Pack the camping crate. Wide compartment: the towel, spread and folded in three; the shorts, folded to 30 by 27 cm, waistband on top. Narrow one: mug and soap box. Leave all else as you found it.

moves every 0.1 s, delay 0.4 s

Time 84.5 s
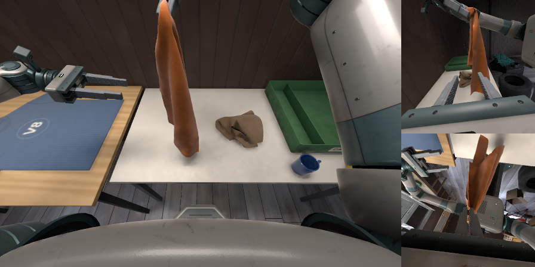C555 R484524338473558423596521483006e561510334 L440571342597521511511499401060e341548257 E500554

hold
hold
hold
hold
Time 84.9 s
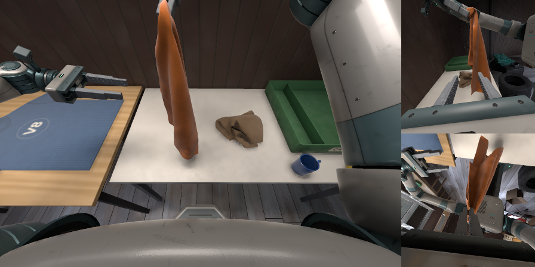C555 R484524338473558423596521483006e561510334 L440571342597521511511499401060e341548257 E500554

hold
hold
hold
hold
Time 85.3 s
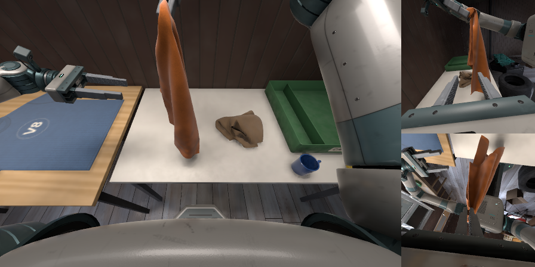C555 R484524338473558423596521483006e561510334 L440571342597521511511499401060e341548257 E500554

hold
hold
hold
hold
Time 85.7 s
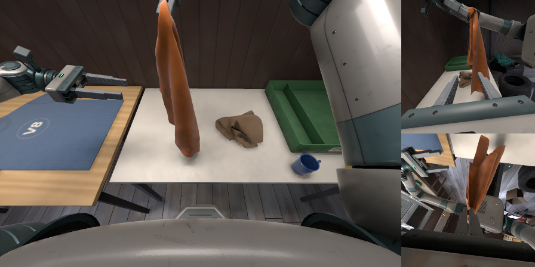C555 R484524338473558423596521483006e561510334 L440571342597521511511499401060e341548257 E500554

hold
hold
hold
hold
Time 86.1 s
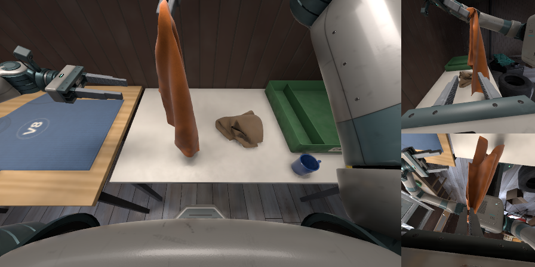C555 R484524338473558423596521483006e561510334 L440571342597521511511499401060e341548257 E500554

hold
hold
hold
hold
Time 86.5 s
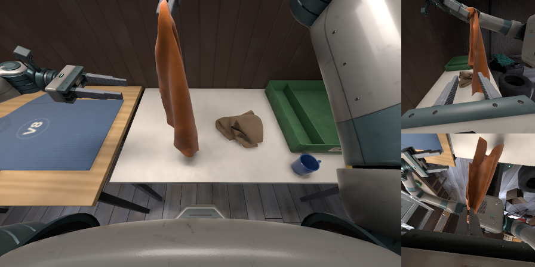C555 R484524338473558423596521483006e561510334 L440571342597521511511499401060e341548257 E500554

hold
hold
hold
hold
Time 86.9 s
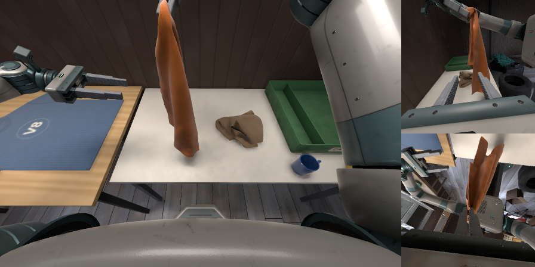C555 R484524338473558423596521483006e561510334 L440571342597521511511499401060e341548257 E500554

hold
hold
hold
hold
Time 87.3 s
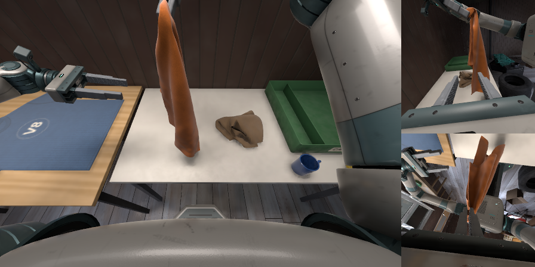C555 R484524338473558423596521483006e561510334 L440571342597521511511499401060e341548257 E500554

hold
hold
hold
hold
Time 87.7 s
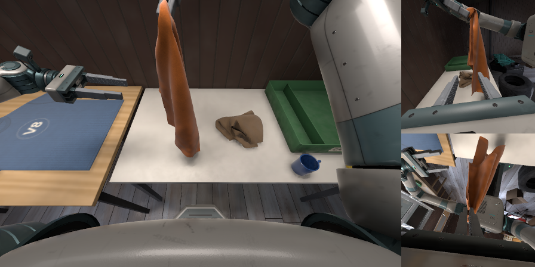C555 R484524338473558423596521483006e561510334 L440571342597521511511499401060e341548257 E500554

hold
hold
hold
hold
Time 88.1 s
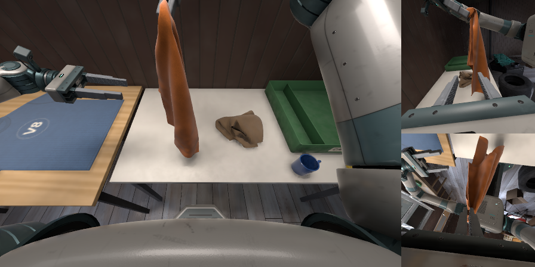C555 R484524338473558423596521483006e561510334 L440571342597521511511499401060e341548257 E500554

hold
hold
hold
hold
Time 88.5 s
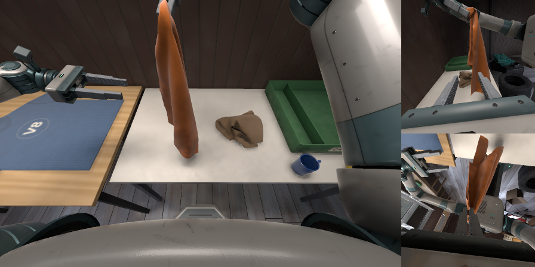C555 R484524338473558423596521483006e561510334 L440571342597521511511499401060e341548257 E500554

L505497503500503500466
L509494507500506499500
R502499498499499500500 L515492512500509499500
R502500499 L519492514500510499500
L522492513500512499500
R501499498 L524492510500512499500
L526493506500513499500
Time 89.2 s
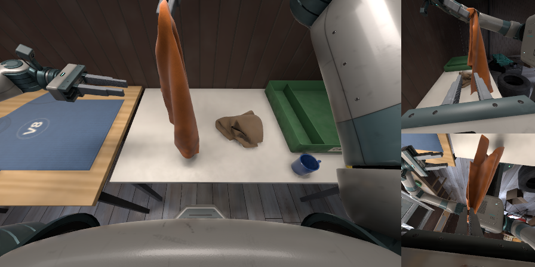C555 R484524338473558423596521483006e561510334 L441570344597521508508500400025e342547260 E500554

L527495503500513499500
L528497501500513498500
L529498499500511498500
L530500497500507499500e517497527
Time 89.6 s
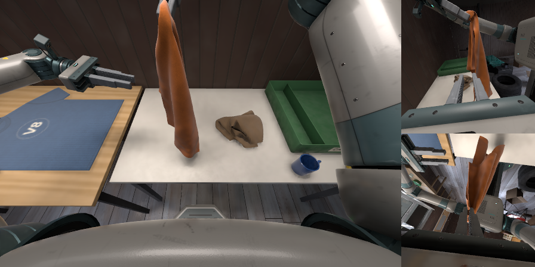C555 R484524338474557422596521483006e561510334 L447568348598519495495499400026e347545274 E500554

L529502494
L527503492
L523503491
L515502494
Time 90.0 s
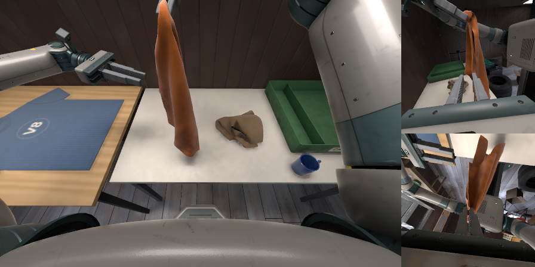C555 R484524338474557422596521483006e560510334 L456567350596518480479499402026e353545287 E500554

hold
hold
hold
L501499498
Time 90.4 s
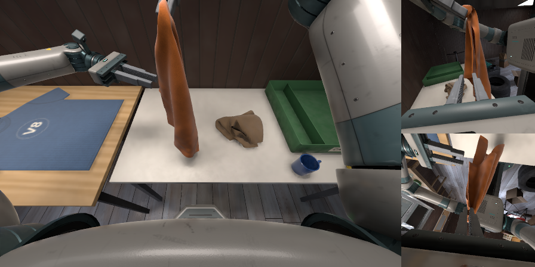C555 R484524338474557422596521483006e560510333 L465568348596517477477499403026e356544292 E500554

hold
hold
hold
L503500496
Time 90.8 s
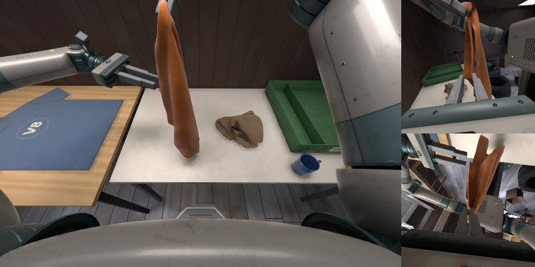C555 R484524338474557422596521483006e560510333 L467568347596517477477499403026e356544292 E500554

L506502492
L509503490
L511503490
L513503492
L515502493
L516502496
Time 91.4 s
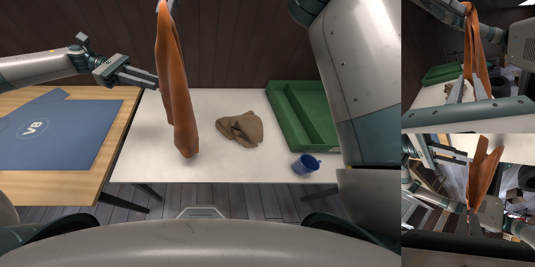C555 R484524338474557422596521483006e560510333 L468569346596517477477499403026e356544292 E500554

L514501497
L510500498
hold
hold
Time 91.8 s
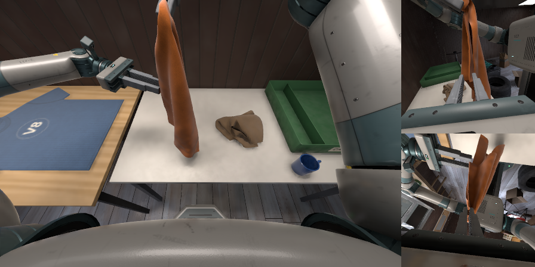C555 R484524338474557422596521483006e560510334 L472570344596517477477499403026e356545292 E500554

hold
hold
hold
hold
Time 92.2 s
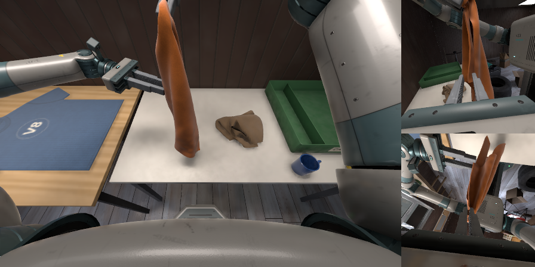C555 R484524338474557422596521483006e560510333 L475571343596517477477499403026e357546293 E500554

hold
hold
hold
hold
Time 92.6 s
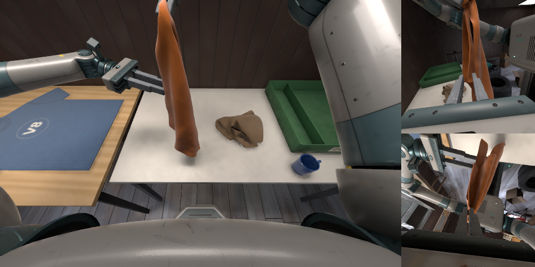C555 R483524338474557422596521483006e560510334 L475570343596517477477499403026e357546294 E500554

hold
hold
hold
hold
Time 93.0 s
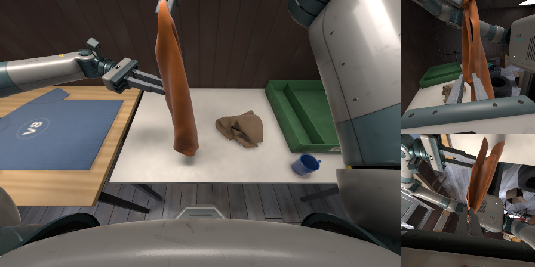C555 R483524338474557422596521483006e560510334 L475570343596517477477499403026e357546293 E500554

hold
hold
hold
hold
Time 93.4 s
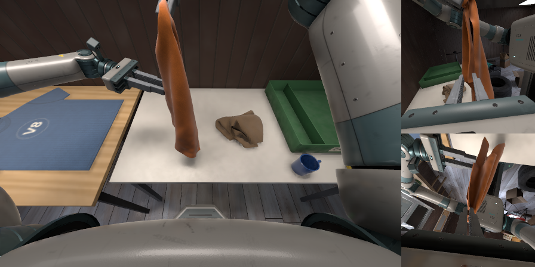C555 R484524338474557422596521483006e560510334 L475570343596517477477499403026e357546293 E500554

hold
hold
hold
hold
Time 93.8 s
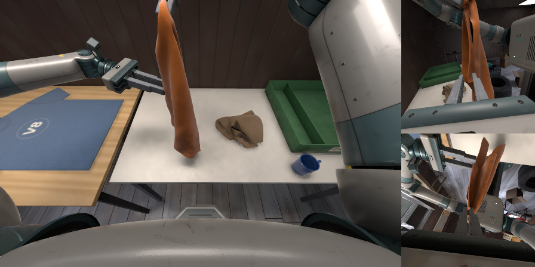C555 R484524338474557422596521483006e560510334 L475570343596517477477499403026e357546293 E500554

hold
hold
hold
hold
hold
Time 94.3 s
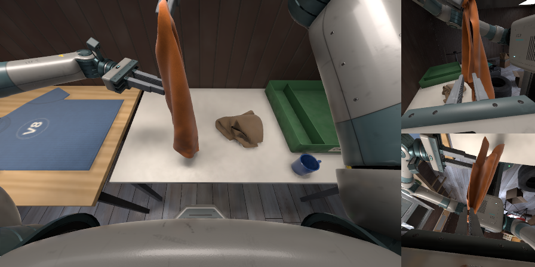C555 R484524338474557422596521483006e560510334 L475570343596517477477499403026e357546293 E500554

hold
hold
hold
hold
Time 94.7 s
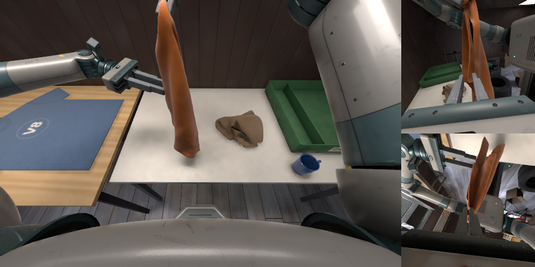C555 R484524338474557422596521483006e560510334 L475570343596517477477499403026e357546293 E500554

hold
hold
hold
hold
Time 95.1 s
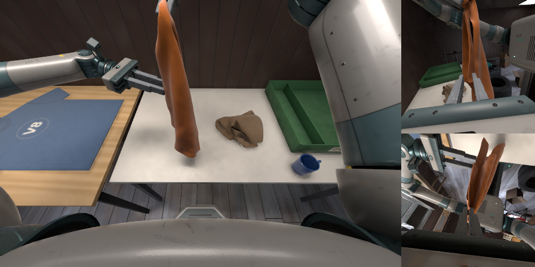C555 R484524338474557422596521483006e560510334 L475570343596517477477499403026e357546293 E500554

hold
hold
hold
hold
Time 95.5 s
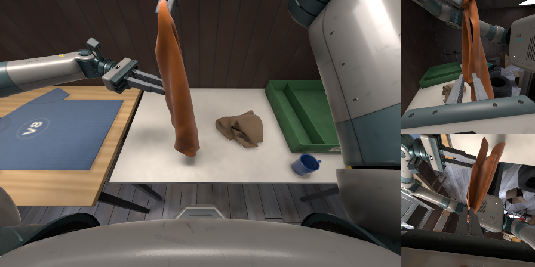C555 R484524338474557422596521483006e560510334 L475570343596517477477499403026e357546293 E500554

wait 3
L499499499
L496499499
L494498500
L494498501
L496498503
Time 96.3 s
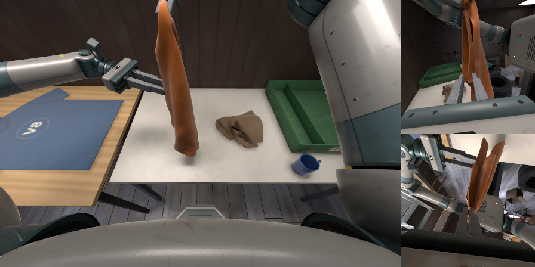C555 R484524338474557422596521483006e560510334 L475570343596517477477499403026e357546293 E500554

L498499504
L502500504
L504501503
L507501501e505499507
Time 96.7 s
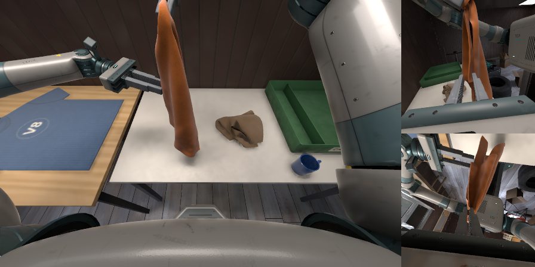C555 R484524338474557422596521483006e560510334 L473570344596517477477499403026e357546293 E500554

L508501499e506498508
L508500497
L507500496
L505499497
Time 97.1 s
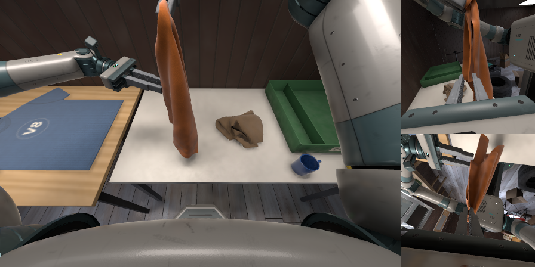C555 R484524338474557422596521483006e560510333 L473570345596517477477499403026e357546294 E500554

hold
L502499498
hold
hold
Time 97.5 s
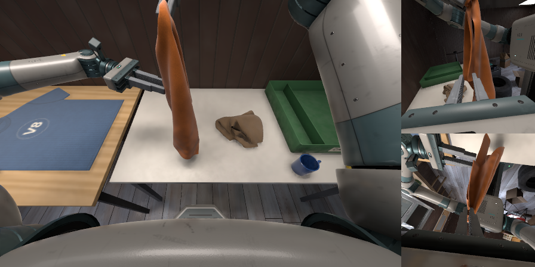C555 R484524338474557422596521483006e560510334 L475571345596517477477499403026e358545295 E500554

hold
hold
hold
hold
